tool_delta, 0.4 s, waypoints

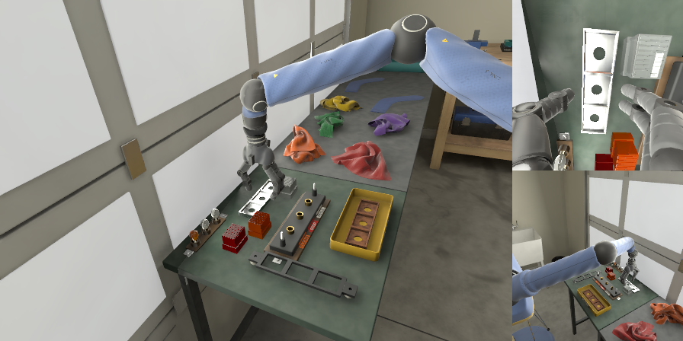R -34 620 918, 1 100 0, 87 -1 -49, 80, tips 0 -52 177, 15 50 178, -15 50 178. Base. Camera 1465, -4 51 86, 100 9 0

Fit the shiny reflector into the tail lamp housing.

R499498511500500500490t500505500i500495500m500495500 B500500500
